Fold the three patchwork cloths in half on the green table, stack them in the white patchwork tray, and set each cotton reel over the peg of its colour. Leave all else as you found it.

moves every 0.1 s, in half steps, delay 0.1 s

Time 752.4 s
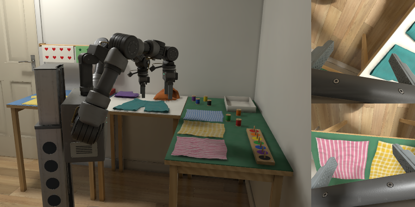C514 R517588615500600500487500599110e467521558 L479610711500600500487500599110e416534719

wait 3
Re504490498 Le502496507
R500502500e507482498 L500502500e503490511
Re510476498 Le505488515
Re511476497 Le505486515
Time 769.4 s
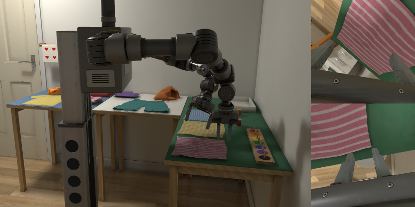C514 R577624555500600500598500482035e544519517 L555621598470587461593536508110e544544673

L560488516525528472500e525416436
L562484520524524473500e521424441
L561480525523520475500e513428450
L561476525521518476500e509436454
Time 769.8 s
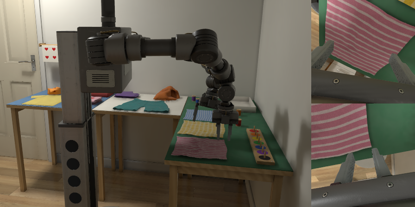C514 R577624555500600500598500482035e544519517 L565620600480595478598520496110e548532664

L557474526521516479500e503442454
L551474524519514482500e502452462
L545474521516512485500e499456465
L538478518512508487500e499466475
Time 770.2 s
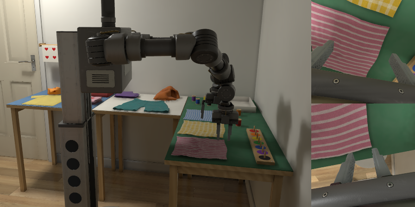C514 R577624555500600500598500482035e544519517 L578614605493600494599506486110e549519654

L528482514509506490500
L519486509507504493500
hold
L504498501
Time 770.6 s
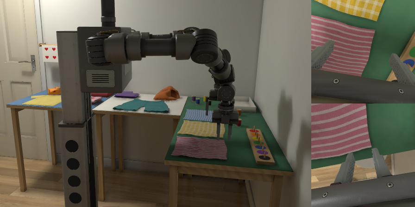C514 R577624555500600500598500482035e544519517 L582612608499600499598501483110e548516652

hold
hold
hold
hold
R499506501 L499514499500500500490
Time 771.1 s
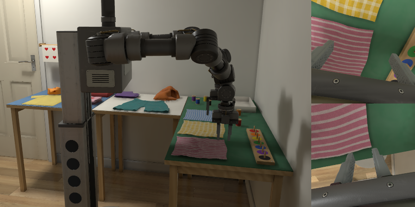C514 R577624555500600500598500482035e544519517 L583611608500600500598500482110e548516651

R497514500500500500503e501518496 L500528497501500499473
R497522500 L501548493
R497526500500500500504 L502558491500500500475
R497530500 L502568491
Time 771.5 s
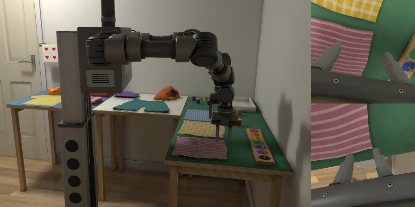C514 R577627555500600500598500482039e544522516 L583619607500600500598500482069e549521649

R494534500501500499503 L504568493499500499474
R494538500 L504568493
R493544502 L501566493500500497490
R494548500 L501568493
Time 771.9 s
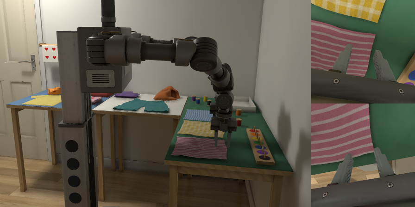C514 R576635556500600500598500482042e544528517 L584632605500600500598500482041e548531645

R497548500 L501564496
R497542500 L501554499500500500500
R499530501 L500538500
R500516500 L500520500
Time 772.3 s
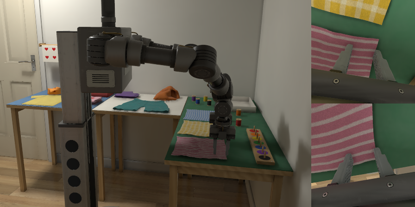C514 R575643556500600500598500482042e544534519 L584643605500600500598500482041e547540642

hold
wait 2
L500500500
R500502500 L500502500
R499504501 L500506500
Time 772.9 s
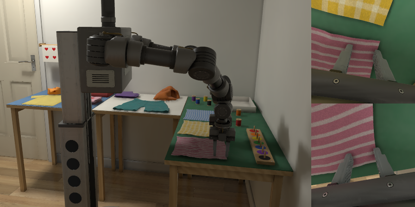C514 R576644556500600500598500482042e544535519 L584644605501600500598499482041e546540641

R499508501 L500506500
R500506500 L500506500
R500506500 L500506500
R500506500 L500508500
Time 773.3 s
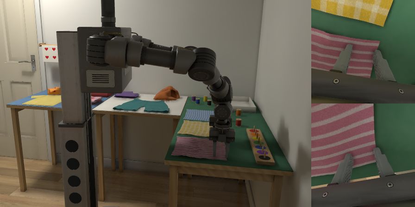C514 R575645556500600500598500482042e544536519 L584645605501600500598499482041e546542641

R500506500 L499508501
R500506500 L499506501
R500506500 L499506501
R500506500 L500508500
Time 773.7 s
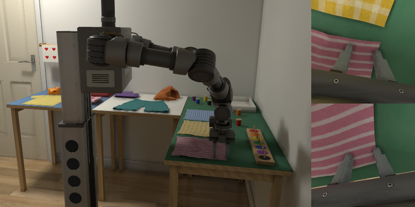C514 R576646556500600500598500482042e544537520 L584646605501600500598499482041e546542640

R500508500
L500506500
hold
hold
hold
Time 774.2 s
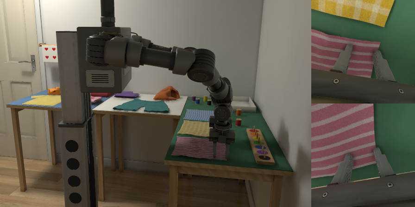C514 R576646556500600500598500482042e544537520 L584646605501600500598499482041e546543640

R497506500500500500495 L499506501500500500496
L496506502
R496506502500500500492 L496508502500500500492
R496506502 L496506502
R494506500500500500496 L497506500500500500496
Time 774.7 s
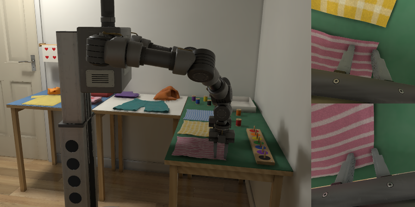C514 R575646556501600500598500482033e544537520 L583646605500600500598500482033e546543641

R494506500 L496506502
R494506500500500500495 L496506502500500500495
R493508502 L494508500
R494506500501498501495 L496506502500500500495
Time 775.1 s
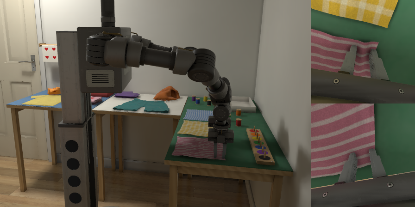C514 R574646556501600500598499482024e544537519 L582646605501600500598499482025e546542641

R493506502 L493506502
R494506500500500500496 L496506502500500500496
R493508502 L493508502
R493508502499500501495 L496506502500500500495
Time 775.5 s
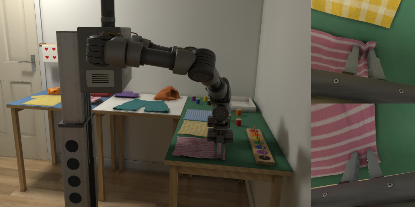C514 R573646556501600500598499482016e544536519 L582646605501600500598499482017e546542642

R492506500 L493506502
R494506500501500501497 L496506502499500501497
R493506502501500501500 L493508502
R493508502501500501497 L494508500500500500497
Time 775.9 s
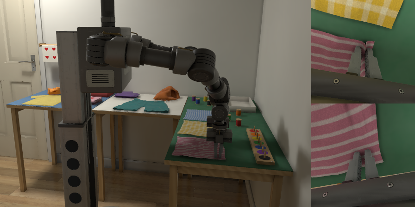C514 R572646556501600500598499482008e544536518 L581646605501600500598499482009e546542643

R492506500 L493506502
R492506500 L496506502500500500495
R492508500 L493506502
hold
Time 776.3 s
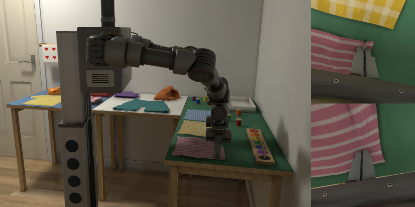C514 R572646556501600500598499482001e544536518 L580646605501600500598499482002e547542644

R492506500
L496508502
hold
R494508500 L496506502
